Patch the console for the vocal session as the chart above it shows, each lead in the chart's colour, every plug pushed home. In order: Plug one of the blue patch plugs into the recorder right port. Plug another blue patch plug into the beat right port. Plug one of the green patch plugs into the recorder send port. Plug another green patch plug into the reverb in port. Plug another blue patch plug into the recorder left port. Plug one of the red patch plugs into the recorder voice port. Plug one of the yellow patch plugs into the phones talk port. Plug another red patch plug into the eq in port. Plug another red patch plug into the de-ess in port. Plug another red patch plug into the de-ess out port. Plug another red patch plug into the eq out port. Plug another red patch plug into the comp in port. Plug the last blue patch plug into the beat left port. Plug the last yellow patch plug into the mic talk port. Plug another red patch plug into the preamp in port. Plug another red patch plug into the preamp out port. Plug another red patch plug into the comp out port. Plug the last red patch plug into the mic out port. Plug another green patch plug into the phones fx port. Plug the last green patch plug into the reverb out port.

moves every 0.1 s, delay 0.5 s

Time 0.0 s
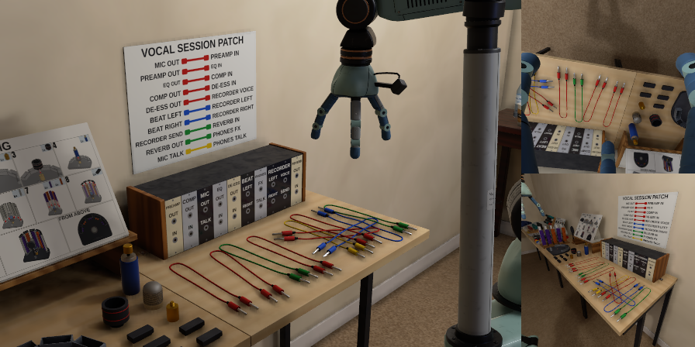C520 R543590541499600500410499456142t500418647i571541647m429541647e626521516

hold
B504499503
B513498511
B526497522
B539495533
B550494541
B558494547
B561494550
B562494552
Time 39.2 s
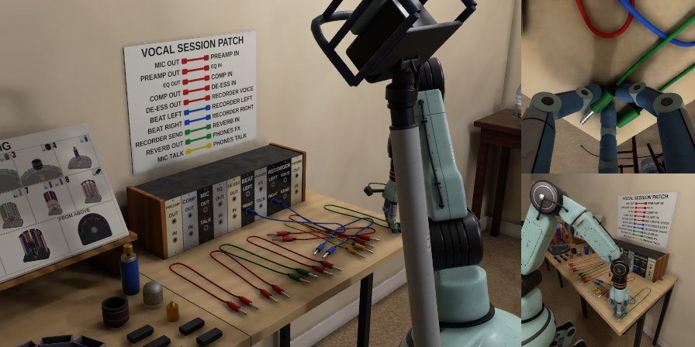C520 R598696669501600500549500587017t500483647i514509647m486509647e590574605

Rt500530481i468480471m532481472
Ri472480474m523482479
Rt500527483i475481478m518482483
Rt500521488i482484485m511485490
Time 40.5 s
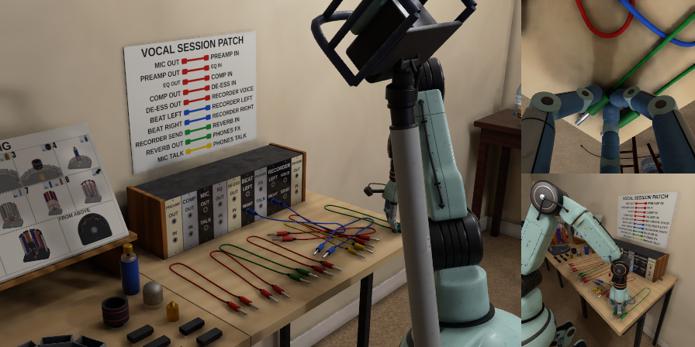C520 R598696669501600500549500587006t500484646i507506644m496506643e590574605

R492473504500473500500
R486471506499466501500t501526484i483482484m509482490
R479472509499460501500t501529481i480480481m512481487
R472476512500456500500t501531478i477479477m515479483
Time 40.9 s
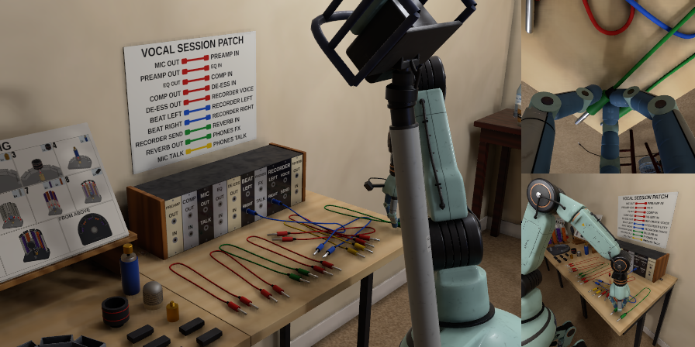C520 R598689670501600500544500590006t500484646i507506644m495506643e590572602

R467481513500454500500t501533477i476478476m516478482
R464487513499455500500t501531479
R462492513499455500500t501529480i477478476
R461496513500455501500
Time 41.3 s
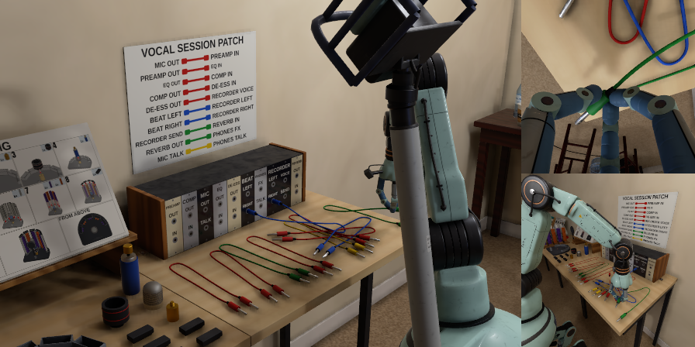C520 R592677672500600500496500600006t500484646i507506644m495506643e589570597

R461499512500455501500t501530480i478478477m515478483
R460502513500454501500
R461505513499455501500
R462507513500455500500t501530480m514478484
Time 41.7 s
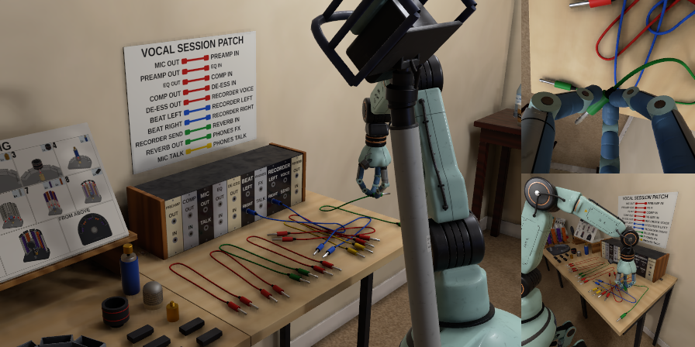C520 R576671678501600500433501574005t500484646i507506644m495506643e585572599

R462508514500454501500
R462510514500455501500t501530479i479477477m513477484
R464513514500455501500
R467514514500458501500
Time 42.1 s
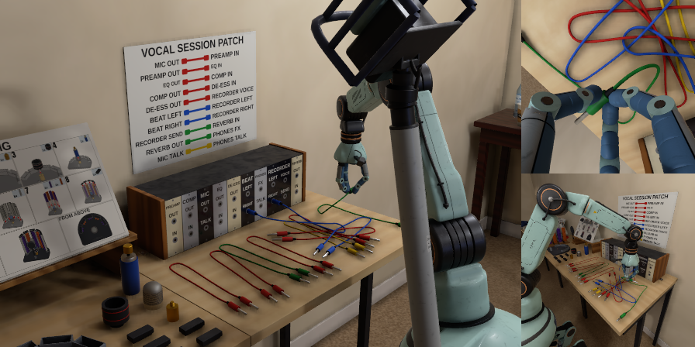C520 R559671683501600499401501515005t500484646i507506644m495506643e580577606

R472514514500463501500t500529482i472482474m525483476
R476514513500470501500
R480514511500478500500
R485512509501487500500
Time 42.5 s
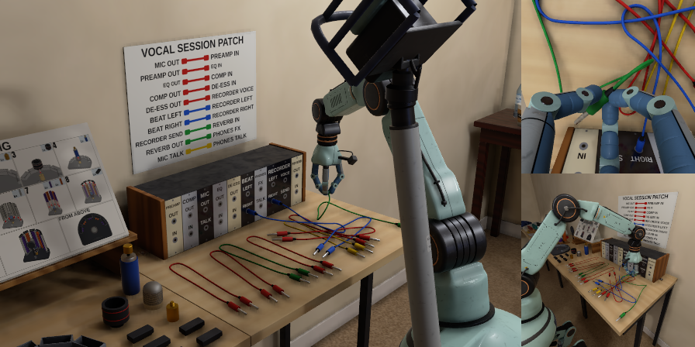C520 R543676689501600499414500449005t500484646i507505644m495506643e573585614

R489510507t500526484i474483477m523483479
R493507506t500520489i480486484m517486486
R496506504i481486484m516487486
R498503503
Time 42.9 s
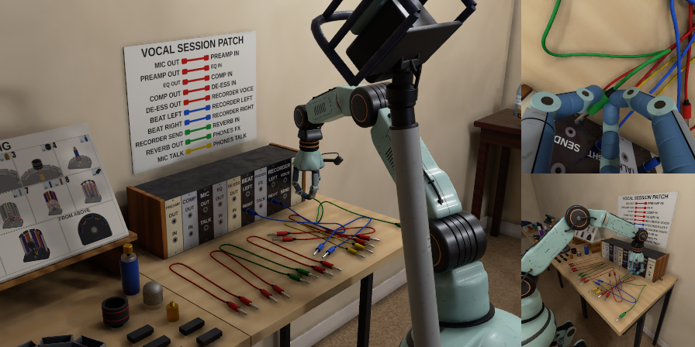C520 R532682695501600499446500416005t500485645i506506644m496507643e567594621

R499501501
hold
hold
R499500501501500501500
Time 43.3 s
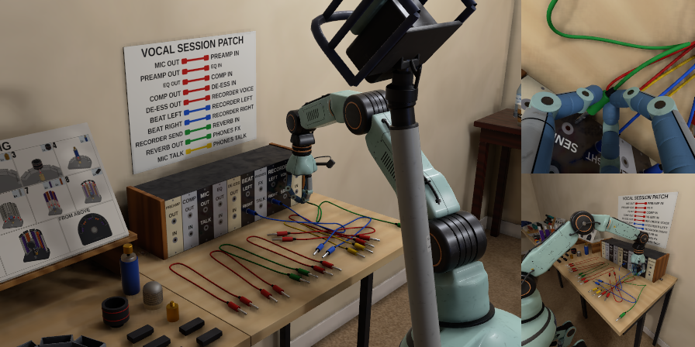C520 R528686698501600500450500413006t500484646i507506644m495506643e565598623

R498501502501501502500
R497501503502502502500
R496501504502502502500
R496500504
R496500504
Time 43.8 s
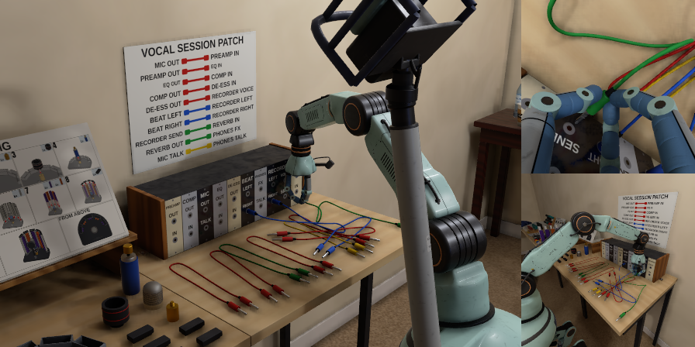C520 R528686698500600501450501414006t500484646i507506644m495506643e565598623

R496500503
R496500504502500502500
R497500503504500504500
R498499502503500503500
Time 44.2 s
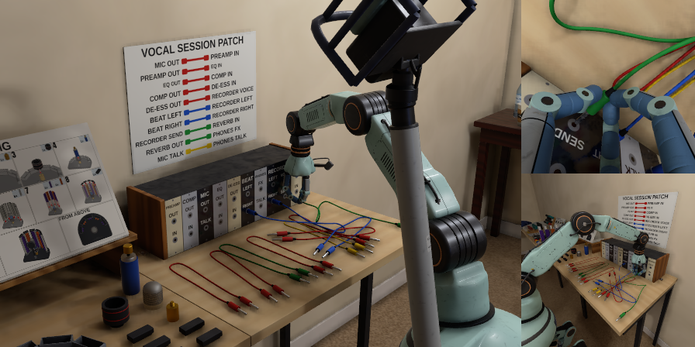C520 R526686700497600503448501415006t500484646i507506644m495506643e565598624

hold
hold
hold
R498500501504500505500
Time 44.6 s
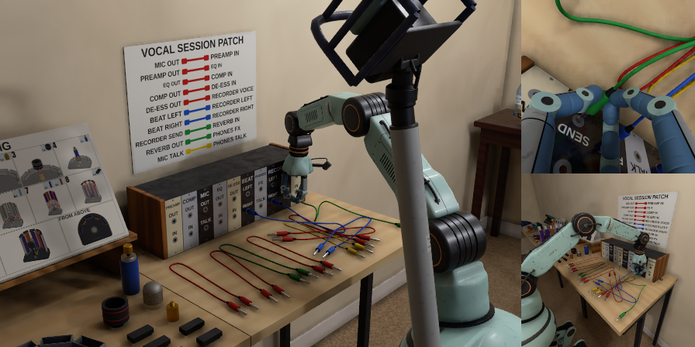C520 R524686701495600505448502415006t500484646i507506644m495507643e565598623

R497500502508500509500
R497498503510500510500t500522488i479485483m517486485
R496499503510500510500t500518491i483488487m514488488
R497500503506500506500t500506497i494496496m505496496
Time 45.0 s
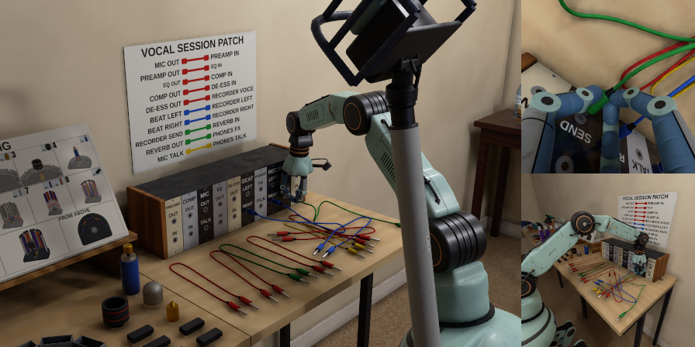C520 R524686701494600506448502415006t500484646i507506644m496507643e565598623

Rt500499500i501500500m499500500
Rt500497500i502501500m497501500
hold
R499500500
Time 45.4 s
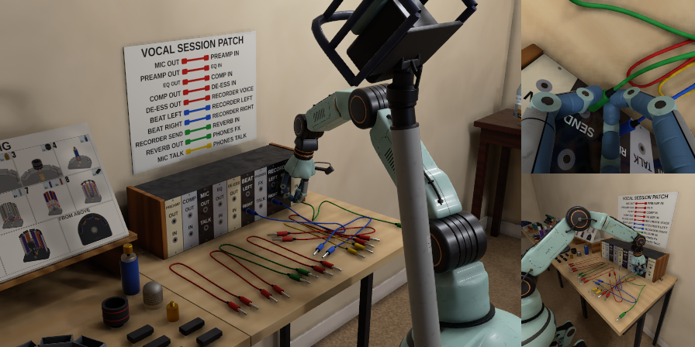C520 R523686703481596519447506415006t500485646i507507644m496507643e568591619

R500500500501499501500
R501502499503498504500t500501500
R502503498506497507500
R502503498509498508500
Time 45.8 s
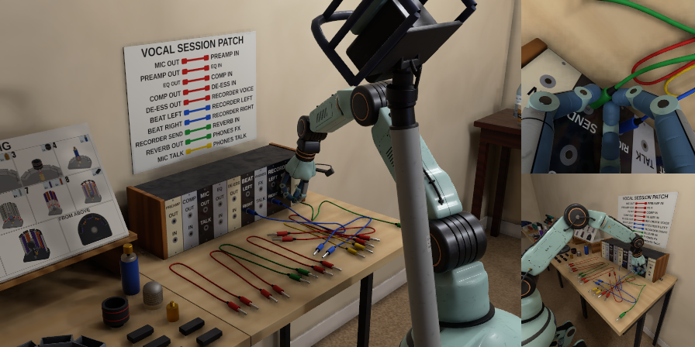C520 R522686703479596521447507416011t500482646i510508645m494508643e569590618

R502503498509499509500
R502502498506500506500
Rt500502499i499498499
hold
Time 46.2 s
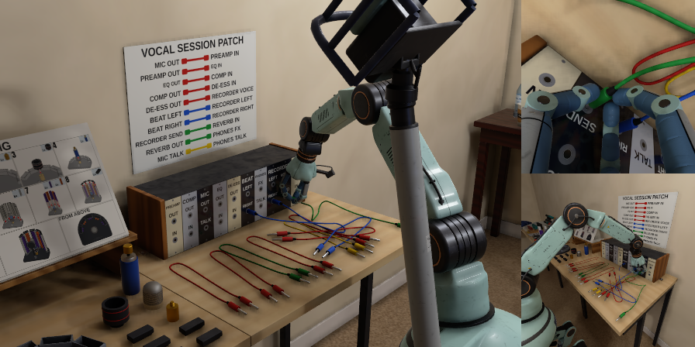C520 R522686703473593525449508415012t500481646i509509645m493508643e570588616

Rt500499500i505499502m496498504
hold
Ri505500502m498498503
Rm503497501
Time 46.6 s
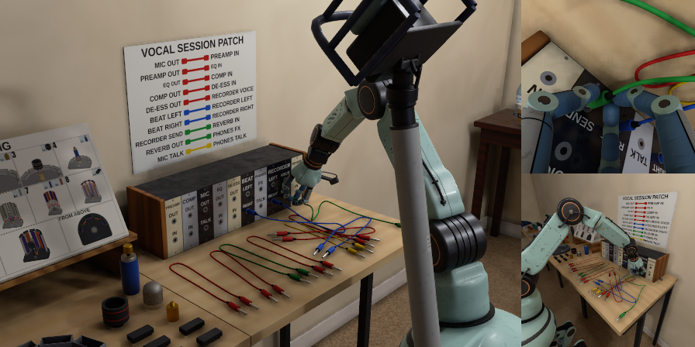C520 R523687703466588533448511415012t500481646i509509644m493508643e572585614

Rm504497500
Rt500509496i488493494m512492492
Rt500517492i479488487m520488484
hold
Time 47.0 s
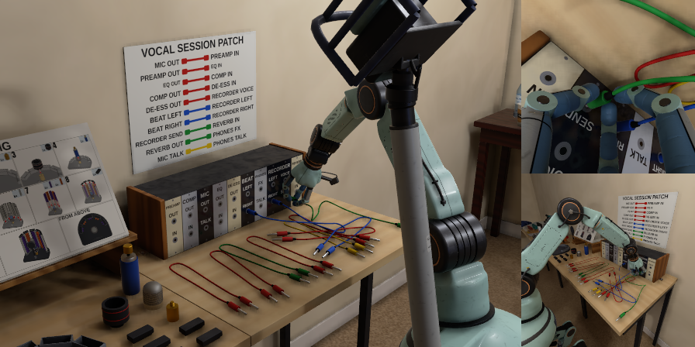C520 R523687703466588533448511415016t500480646i514508646m490506647e572585614

Rt500519490i484489488m518487485
Rt500520489i484488487m519486484
R499500501t500521489i483487487m519485484
R498500502i484487487
R497500503t500522488i482486486m520483483
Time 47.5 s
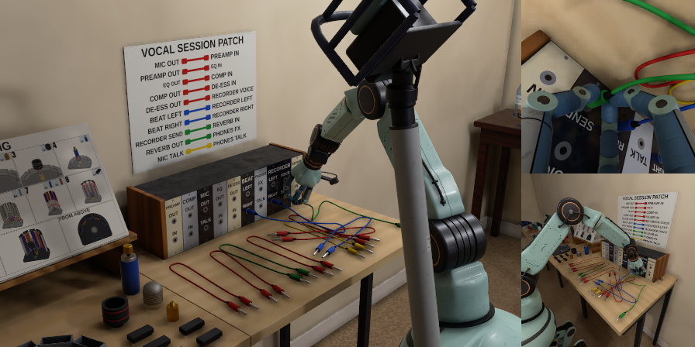C520 R523687703466588533448511415007t500482646i507506643m495505644e572585614

R494500506t500524486i479484482m522481479
R491500509t500527484i476482479m524480476
R489500511t500528482i474481476m525479474
R488500512t500527483i472482474m527481472
R491501508i472482475m528481472
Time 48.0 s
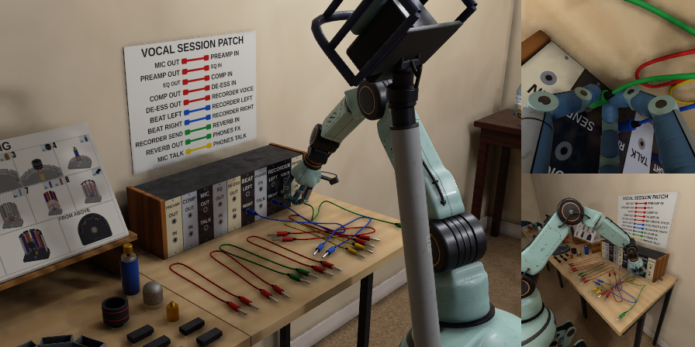C520 R523687703466588533448511415006t500483645i507506643m496505644e572586614

hold
hold
R498500502
R500500500t500520489i477485482m521484481
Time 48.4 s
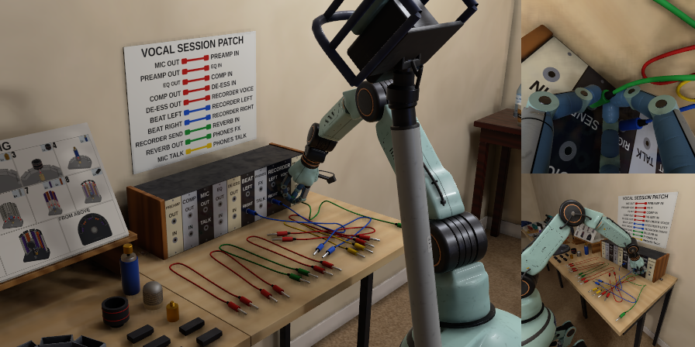C520 R520687705466588532448511415006t500484645i508506643m497506644e571588616

R500500500t500507497i492495496m508494495
Rt500499500i501501500m500501500
Rt500498499i502501500m499501499
Rt500499499m500501499
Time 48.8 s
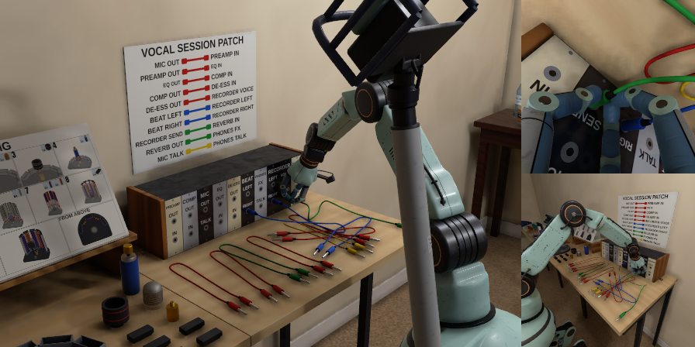C520 R521687705466588532448511415006t500484645i507507644m497506644e571587616

R500501500
hold
R500500500
Rm501499500
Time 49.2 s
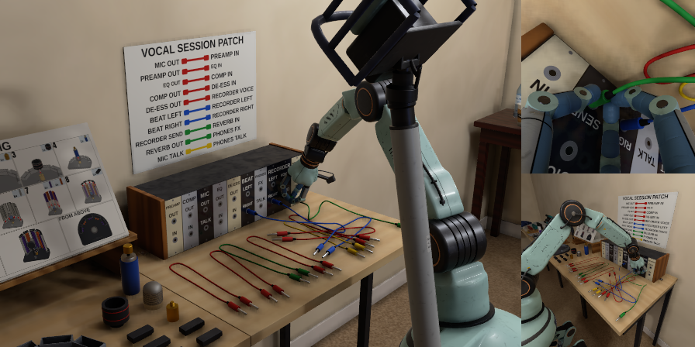C520 R521687705466588533448511415010t500482645i509508644m495508645e571587615

Rt500501500i500499500
Rm501499499
hold
R501498500498500499500
R502496499497500497500
R504492497495500494500
R506488496492501492500t500501500i500498499
R511484495490504492500t500503500i502500500m495502501
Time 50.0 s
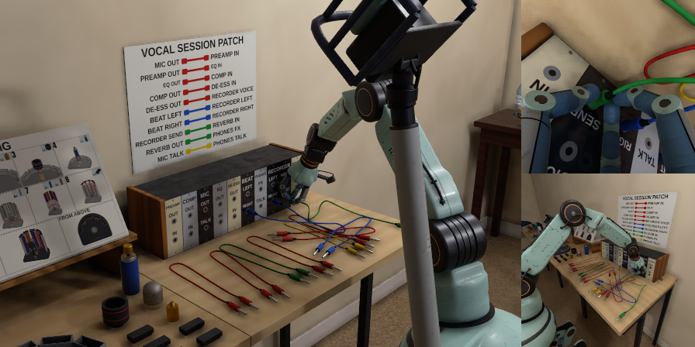C520 R521687705466588533448511415011t500481645i510508644m495508644e571587615

R516483493489510492500t500501501i504501501m491503502
R522482492487519493500t500499501i505502502m490502502
R527483491486527494500t500497502i505502502m493501502
R534485490486536494500m496500501
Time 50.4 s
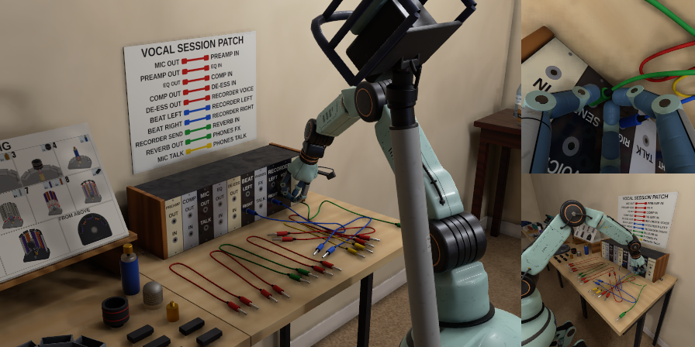C520 R522683704473593526449508415010t500482645i510508644m495507644e571587616

R538487489487543493500
R540490489489546494500
R541493489493546496500
R542497488496546497500
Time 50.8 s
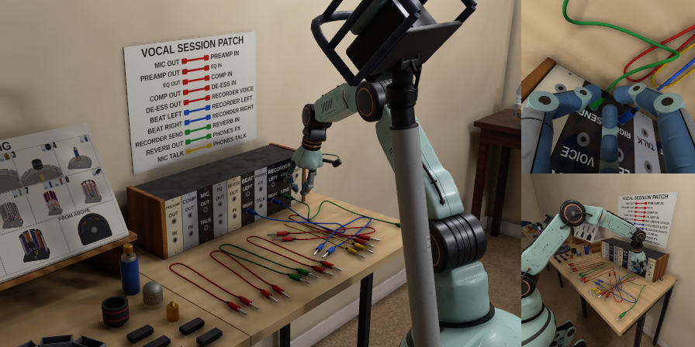C520 R532676700487598513428499430019t500482646i514509646m486509646e572587616

R543500487498547498500
R542502488499546499500
R542504488500546500500
R541508488500546500500
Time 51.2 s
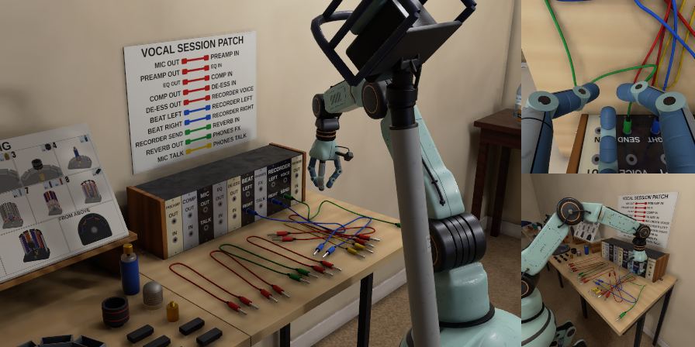C520 R549672695498600502401499490022t500481647i516510646m484509646e576584614

R540510487500547499500
R538513487500545499500
R537516486500545499500
R533518487500546500500
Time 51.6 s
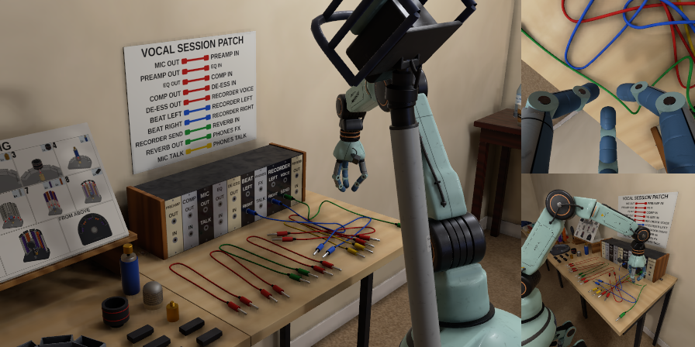C520 R568672689500600500417500556022t500481647i516510646m484509646e582578609

R529519487500546500500
R523519488500542499500
R517517490500536499500
R512515492500528500500
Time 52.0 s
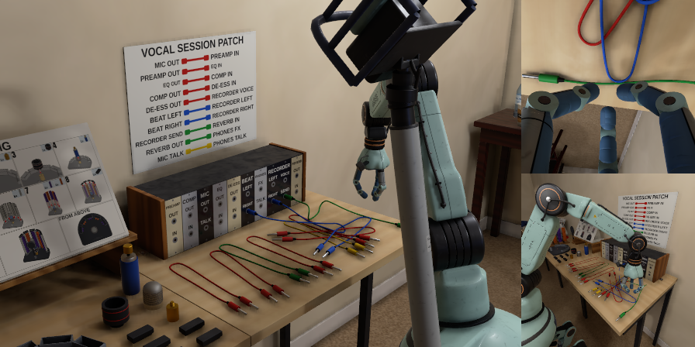C520 R585678683500600500473500596022t500481647i516510646m484509646e587575606

R509513493500520500500
R506508495500510499500
R503505497
R501502499500500500500
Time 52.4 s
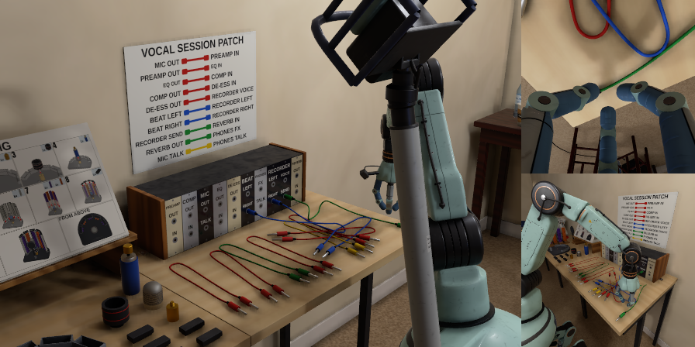C520 R595686678500600500535500594022t500481647i516510646m484509646e590575606

hold
R500500500
hold
R501501500
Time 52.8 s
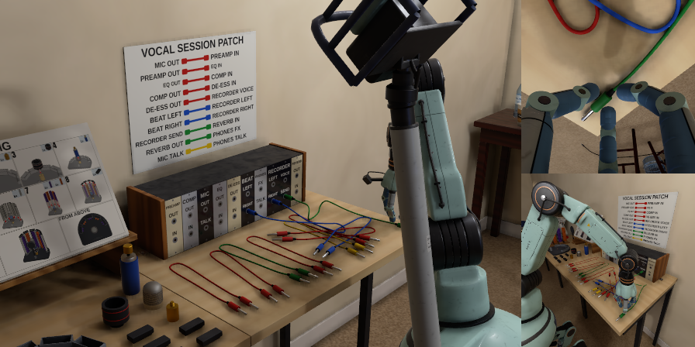C520 R598690676500600500552500585022t500481647i516510646m484509646e591575607

R507504500500499500500
R512508499500498500500
R511511498
R507511498500499500500
R503509499
R500506500
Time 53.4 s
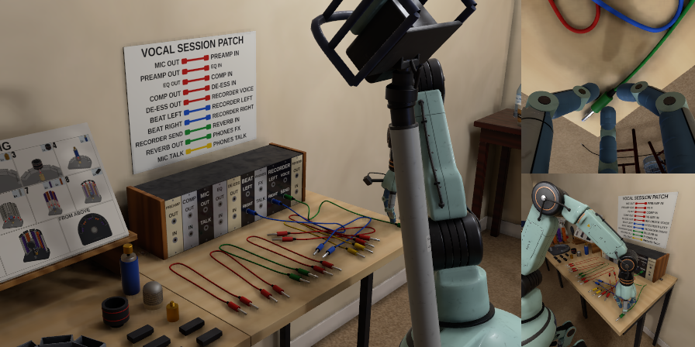C520 R599691676500600500552500586022t500481647i516510646m484509646e591575607

hold
R500502500t500505500i497498500m503498500
hold
Rt500505500i497498500m504498500
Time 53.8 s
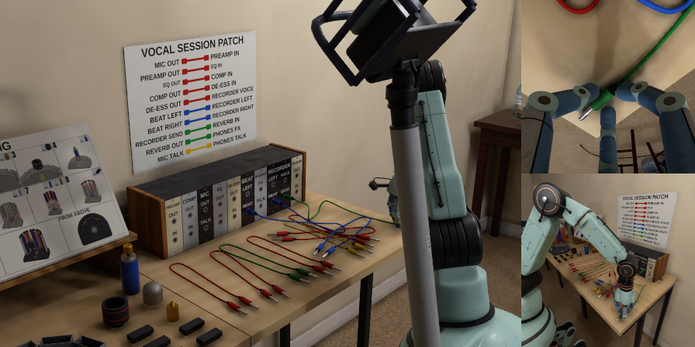C520 R603695675500600500550500587022t500481647i516510646m484509646e592577610

Rt500500499i496497500m499500500
Rt500500499i496497500m499500500
Rt500507497i494496497m507496497
Rt500519491i481490488m521488487
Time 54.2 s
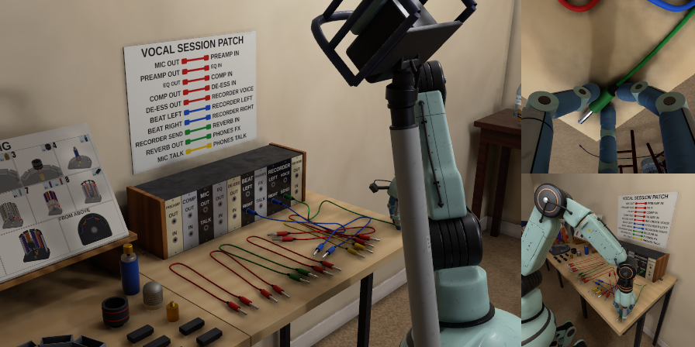C520 R603696675500600500550500587019t500482647i515509646m485509646e592577610

Rt500529483i470483476m532481475
Rt500530480i470480472m529480474
Rt500530480i473480474m521480480
Ri473479474
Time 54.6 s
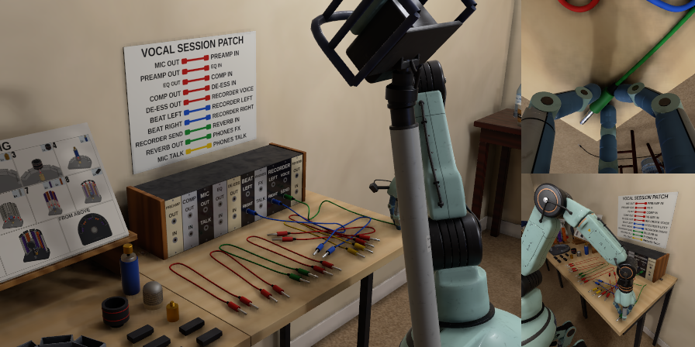C520 R603696675500600500550500587017t500482647i513507647m485509647e592577610

Rt500528482m519479481
Ri474479474
Ri474478474m518478480
R500499501
